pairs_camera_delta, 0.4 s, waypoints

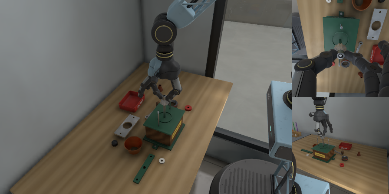R 75 -6 858, 5 77 64, -87 -27 40, 12, tips 0 -18 176, 30 95 176, 0 17 178, -30 94 176. Camera 767, -6 -77 -63

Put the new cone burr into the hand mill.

position x=+3 y=+39 z=+31 rotation rx=-0.3 ry=+0.4 rz=+0.3 grip=-12 thumb thumb_x=+0 thumb_y=+7 thumb_z=-2 index index_x=+0 index_y=+0 index_z=+0 middle middle_x=+0 middle_y=-11 middle_z=-4 ring ring_x=+0 ring_y=+0 ring_z=+0
